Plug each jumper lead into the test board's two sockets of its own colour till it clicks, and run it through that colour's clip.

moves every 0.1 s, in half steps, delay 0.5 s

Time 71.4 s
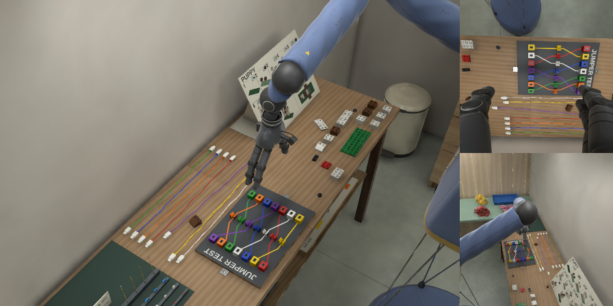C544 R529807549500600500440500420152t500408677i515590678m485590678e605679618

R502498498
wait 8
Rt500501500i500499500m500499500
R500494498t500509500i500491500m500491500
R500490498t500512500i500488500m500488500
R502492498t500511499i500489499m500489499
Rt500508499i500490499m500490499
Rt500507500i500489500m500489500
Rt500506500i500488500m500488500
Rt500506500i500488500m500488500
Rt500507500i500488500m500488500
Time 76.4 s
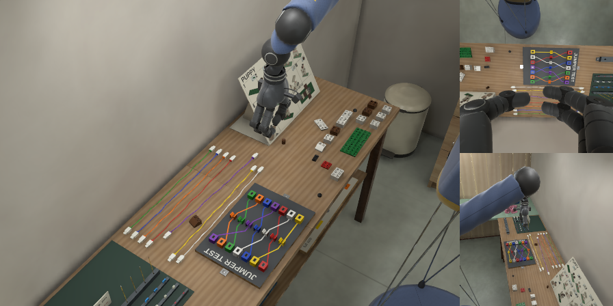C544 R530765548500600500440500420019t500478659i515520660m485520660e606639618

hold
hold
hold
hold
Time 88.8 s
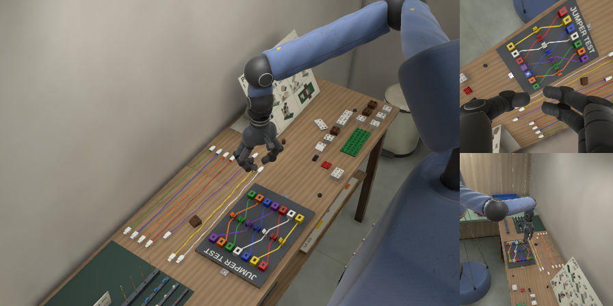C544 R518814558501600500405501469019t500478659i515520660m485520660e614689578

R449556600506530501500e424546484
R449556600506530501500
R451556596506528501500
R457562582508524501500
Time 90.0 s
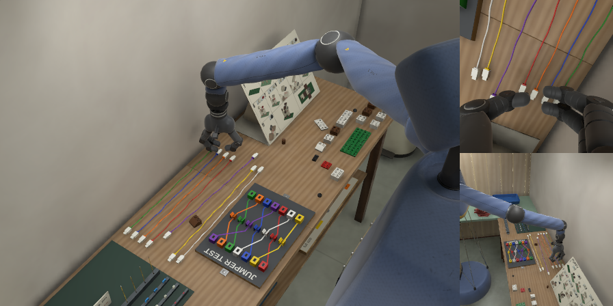C544 R490854614505600505403503525019t500478659i515520660m485520660e573718567

R488530473e474524484
R491534476500498500500e477528483
R500526491
R511514509
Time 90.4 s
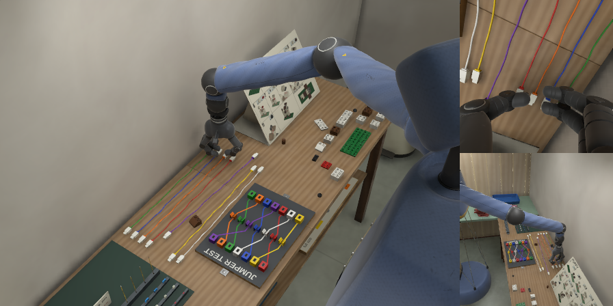C544 R490857614504600506403503525019t500478659i515520660m485520660e573719567

R517504521
R517502521
R513506515
Ri500501501
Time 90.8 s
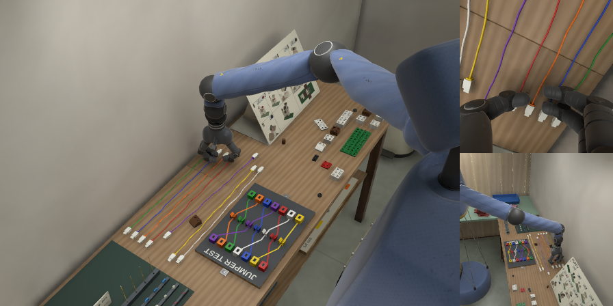C544 R488863611504600505403503524019t500478659i515520660m485520660e570722565

hold
Ri500502502
Rt500501500
Ri500503503
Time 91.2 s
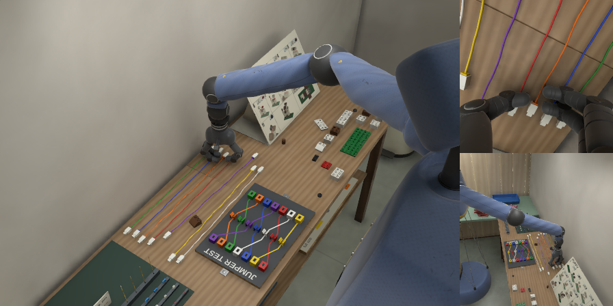C544 R491865614504600505403502524019t500478659i515519659m485520660e571723565

R503504497
R503506497t500504500i500499502m500496500
Rt500505500i500497502m500495500
hold
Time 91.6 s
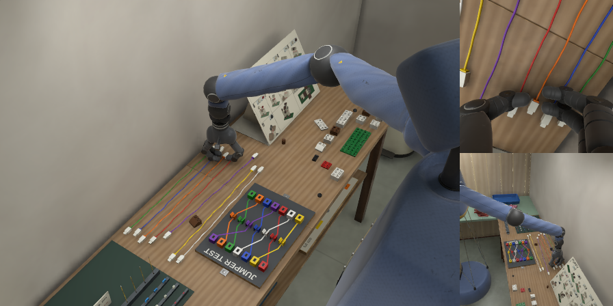C544 R491865615504600505403502524018t500478658i515519658m485520660e571724565

R505506498t500504500i500497501m500495500
Ri500497501
Rt500498501i500497502m500499500
Ri500497502m500501500
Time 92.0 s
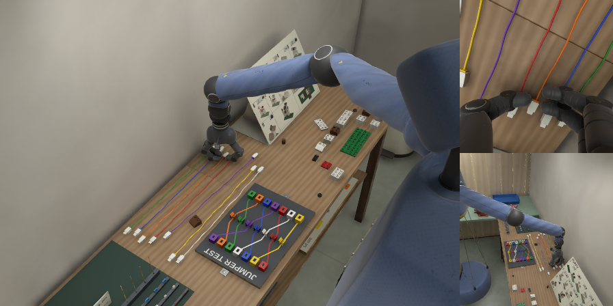C544 R491865615503600505403502524013t500482658i515518658m485517660e571724565

Rt500501499i500501501m500498499
Rt500505498i500499500m500495498
Rt500507497i500498499m500494497
R506504496
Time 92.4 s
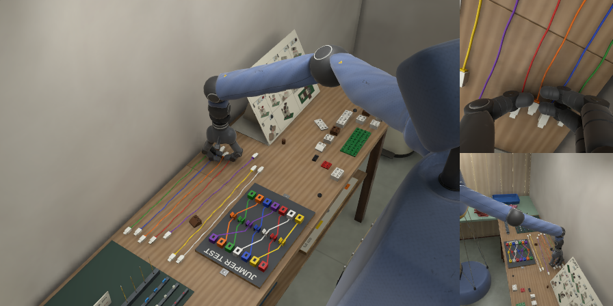C544 R491865615503600505403502524008t500484658i515514658m485514660e571724565

R504492495m500494498
R503478497
R502460496i500499500
R500450496
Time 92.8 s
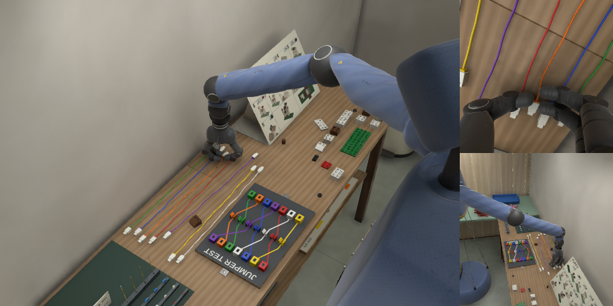C544 R491866615503600505403502524007t500484658i515513658m485514660e571724565

R500464496
hold
Rt500506497i500498500m500492497
hold
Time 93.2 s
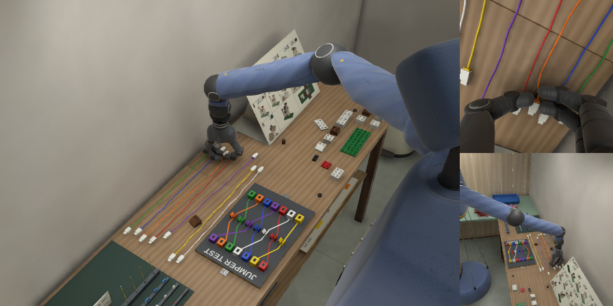C544 R491862616504600506403502524006t500485658i515512658m485515660e573721566

R502492496
R497466492t500504498i500500501m500493498
R492436483501500503500t500503499i500502501m500495498e509464510
R482410466502506510500i500501500m500494498e534450522
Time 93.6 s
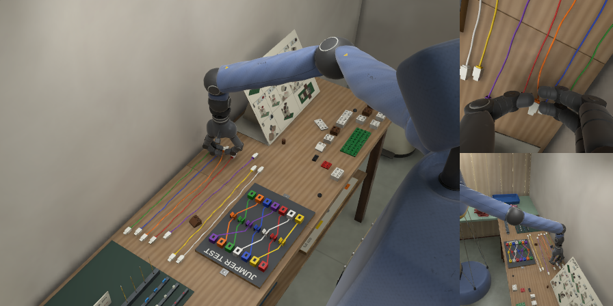C544 R491858615504600505403503524005t500485658i515511658m485515660e574719567

R475400447503514517500t500504498e563452526
R469400432505522524500e578464526
R462404422504524530500t500505498i500499500e582476523
R459406420503526532500t500505497m500493497e578486517
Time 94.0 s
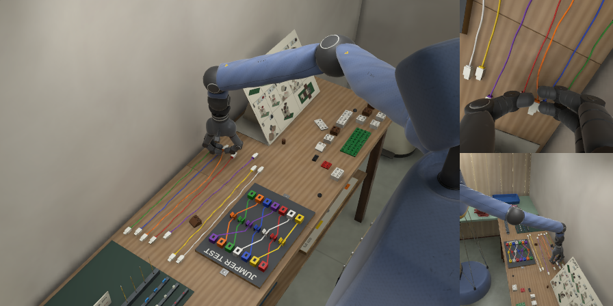C544 R490852614503600506403502524005t500485659i515511659m485514661e576714569

R459406420502526534500t500506497i500498500e575488514
R459408420500526535500i500498499e568494510
R459410419498524534500e556498507
R459410419497524536500t500505497e552500506
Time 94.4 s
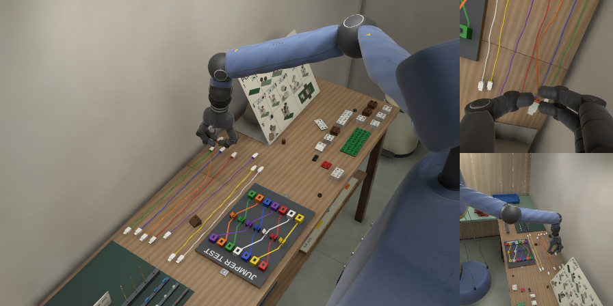C544 R483831601487599511408484537005t500485659i515512659m485514661e594704575

R461414415496524538500i500501500m500493497e549506504
R468424405494524539500t500504498e547512503
R473438394493524541500m500494498e543526502
R484462383491522544500e549546498
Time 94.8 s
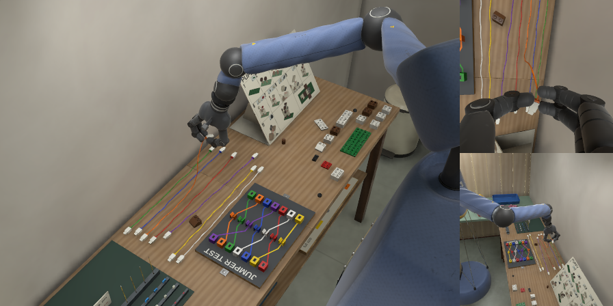C544 R474811585466593517424463553005t500485659i515510658m485514661e608701577

R496484376490522543500e546564494
R506508372488520543500e547576492
R514526375488516541500e544588485
R518532396492512534500e548588486
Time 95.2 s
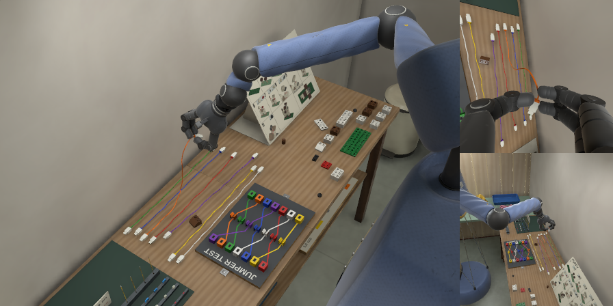C544 R467794565445581522448446567005t500485659i515511659m485514661e616703578

R519530419492508527500t500503498i500500501e543582482
R517530433493508525500e538580479
R520536441493508525500m500495498
R526546457492506523500
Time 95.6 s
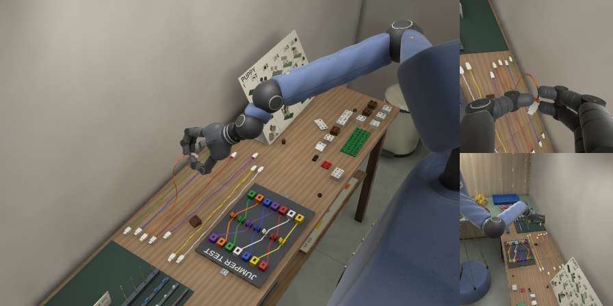C544 R467794539427563526477441577005t500485659i515511659m485514662e624717576

R530552467492504523500i500501500
R531554470494504524500e532580468
R534560472494506524500e526586461
R541574472492508527500e529592454
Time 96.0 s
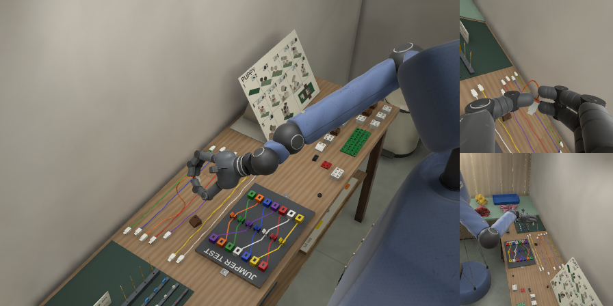C544 R470800524419551528493443582005t500485659i515512659m485514662e630733572

R548586471491508531500e523588453
R556594468491506535500i500499500e521590448
R559600465490506537500e523594442
R545592472492504527500e515580447
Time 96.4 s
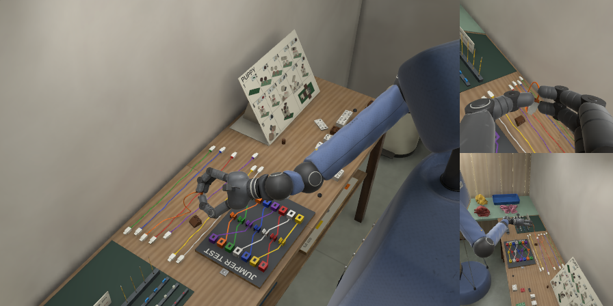C544 R477810518413540528505449586006t500485659i515512660m485514662e636750566

R523574484498502514500e501554463
R508546492499502506500
R502518495
hold
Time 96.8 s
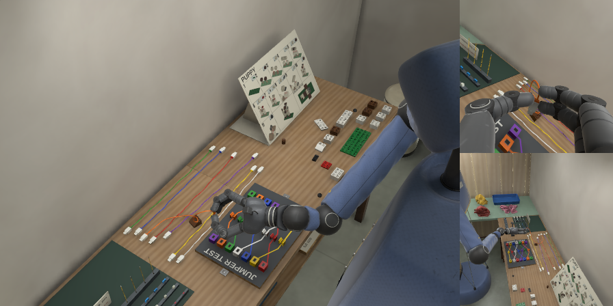C544 R488829512407521530520460590006t500485659i515512660m485514662e641768555

Ri500501500
hold
hold
hold
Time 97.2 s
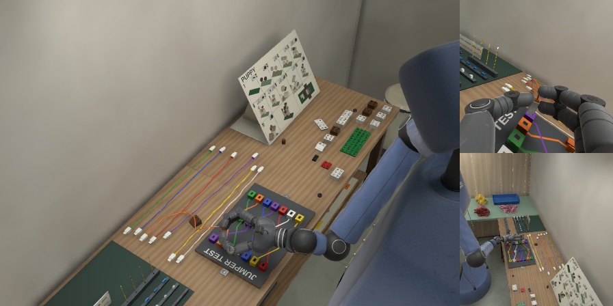C544 R490839510406515531523463590005t500485659i515512660m485514662e641776550

Ri500499500
R499502497t500507496i500496498m500492496
R498508499t500513492i500491495m500487493
R498514499t500519487i500487492m500482489
R499518497i500490494
R499522497t500515490i500497499m500483491
R501524498t500511493i500503503m500485493
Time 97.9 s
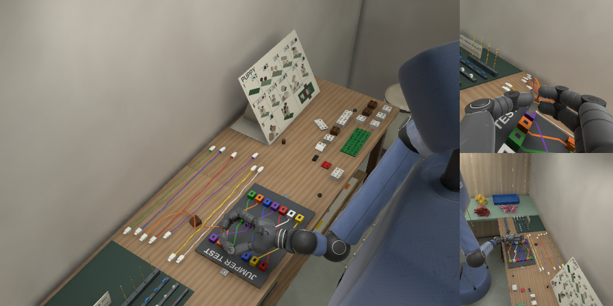C544 R491839510406515531524463590006t500485659i515512659m485514662e641776550

R501520498t500509494i500505503m500487494e493504497
hold
R499500497i500502501
hold
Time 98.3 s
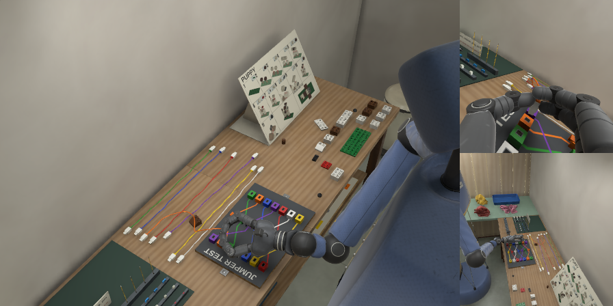C544 R490843510406515531523463590000t500487659i515501653m485516662e640778548

hold
hold
hold
hold
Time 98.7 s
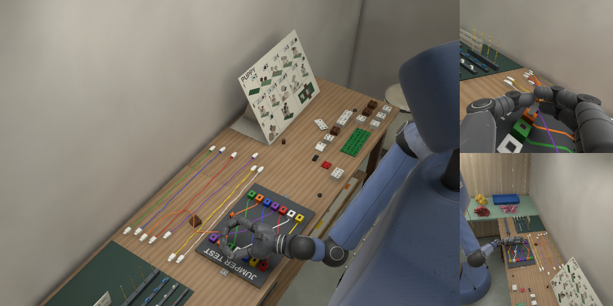C544 R490847511406515531524463590001t500487659i515506656m485515662e639779548

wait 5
R499498497501508498500
R496500498503516499500
R495500498503522499500t500510493m500486493
R495498498504522500500
R497500497504522502500t500512492i500498499m500485493e489556451
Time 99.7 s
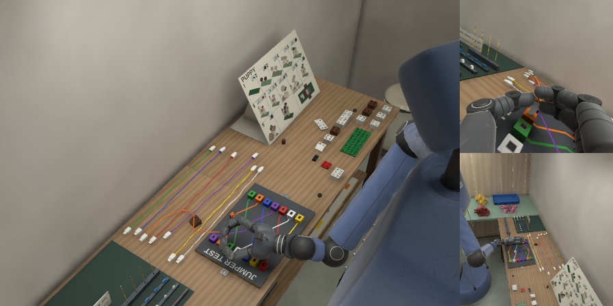C544 R490847510406515531523463590001t500487659i515506657m485515662e639779548

R496500498503524503500t500514491i500496498m500483492e500564436
R498502499503522503500t500516489i500495497m500482490e507566429
R498500499505520504500t500517488i500495497m500480489e510558432
R499500497
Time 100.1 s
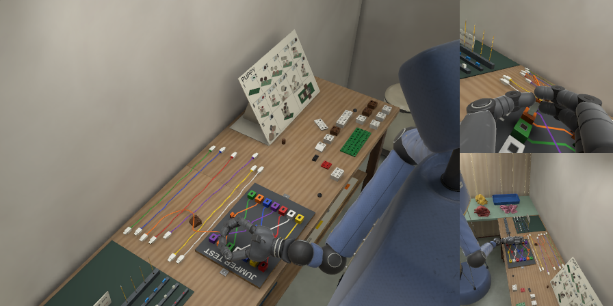C544 R489847511410516542533462586001t500487659i515506657m485515662e636787541

hold
Rt500516488i500498499
Rt500513491i500501501m500482491
Rt500510493i500503502m500485493
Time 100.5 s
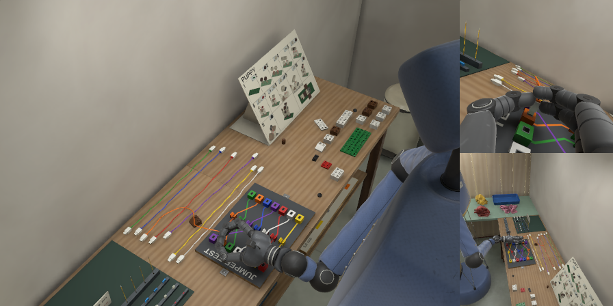C544 R489848512418513555547461579000t500487659i515502655m485516662e637800528

Rt500508494i500504502m500486494
hold
hold
hold
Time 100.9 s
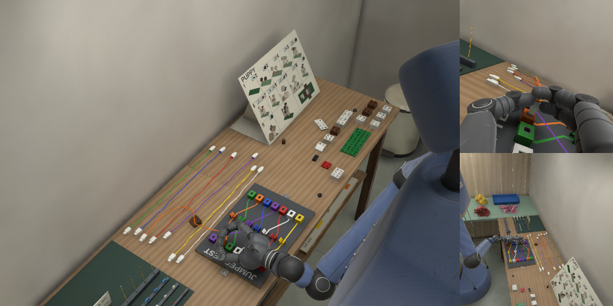C544 R489848512419512558550461577000t500487659i515502655m485516662e637802526

hold
hold
hold
R499500497503502503500e508510486
R499502497504502506500e513518475
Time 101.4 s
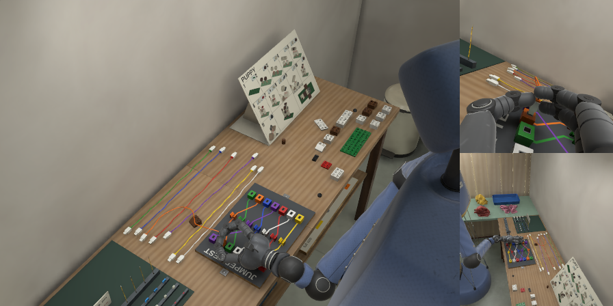C544 R489848512419512558550461577001t500487660i515506657m485515662e636802526

R500504496t500510493m500486493e516516479
R500502500e515510485
R500502500502500501500e516508488
R500502500e516508488
R499504497e517508486
R499502497t500509494m500487494e515506487
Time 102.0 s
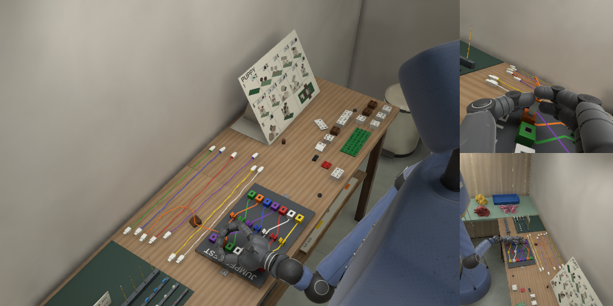C544 R489848512420509559551461576001t500487660i515506657m485515662e638805522

R502504496t500511492i500499499m500485492e510504491
R502504496t500513491i500497498m500484491
R502504496t500514490i500496498m500482490
Rt500516488i500495497m500480489
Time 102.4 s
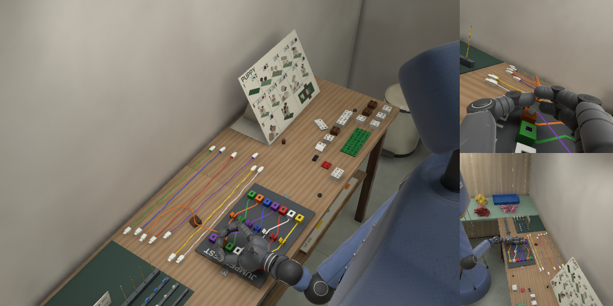C544 R488849512420508559552460576001t500487659i515506657m485515662e641807519

Rt500517487i500495498m500479488
Rt500518486i500496497m500478487
Rt500520486i500495498m500476487
R502506495
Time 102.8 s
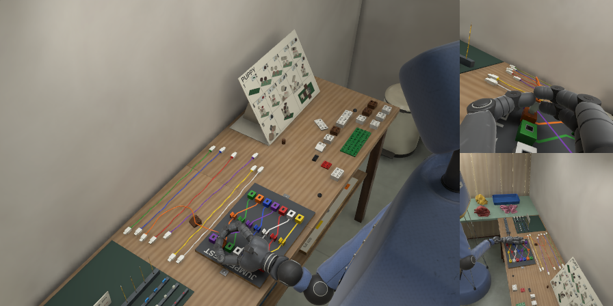C544 R489850512420508559552460576000t500487659i515503655m485516662e642808517

R505512493
R505514493
R505516493t500518486i500495497m500474485
R504516495
hold
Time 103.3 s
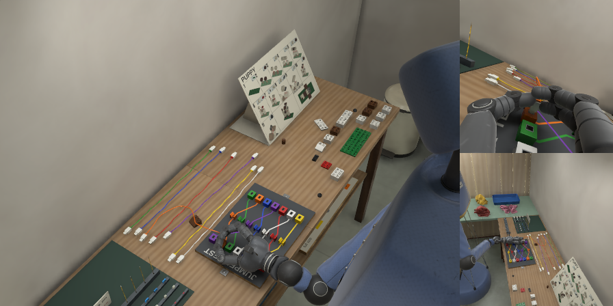C544 R489850512420508559552460576000t500488660i515501655m485516663e642808517

hold
R502502496
R500498496t500514490i500496498m500480489
Rt500505497i500499499m500493497
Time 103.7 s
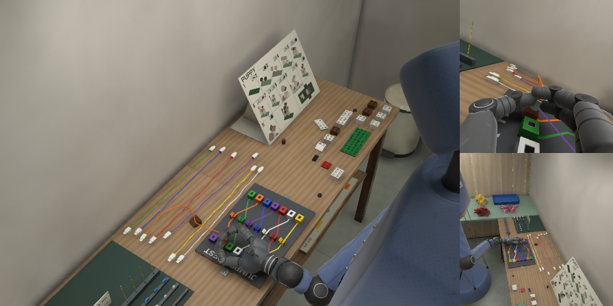C544 R489852512420508559552460576000t500489659i515501655m485518664e643808516

Rt500499500i500501500m500501500
Rt500498500i500502500m500502500
Rt500496500i500503500m500504500
Rt500495500i500505500m500504500
Rt500492499i500512502m500505497
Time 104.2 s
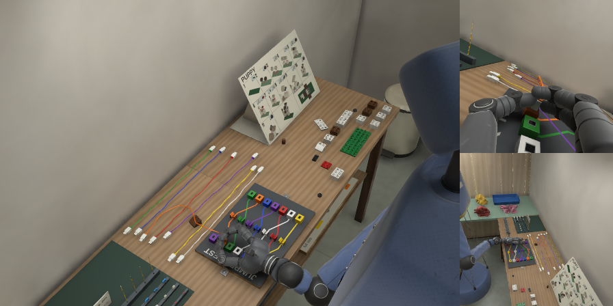C544 R489852512420508559552460576000t500489659i515501655m485518664e643808516

Ri500513503m500500496
Ri500510504m500497497
Rt500499500i500506503m500496498
hold
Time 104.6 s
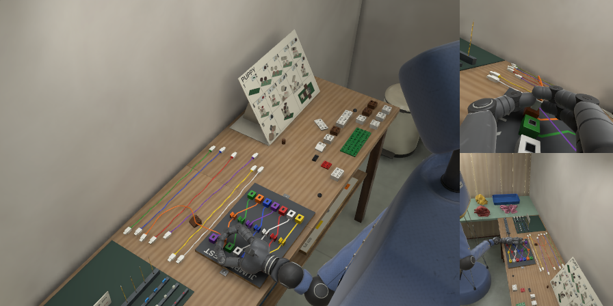C544 R489852512420508559552460576003t500486660i515504655m485520665e643808516

hold
Re492492514
Re479484528
Ri500501500e469480535
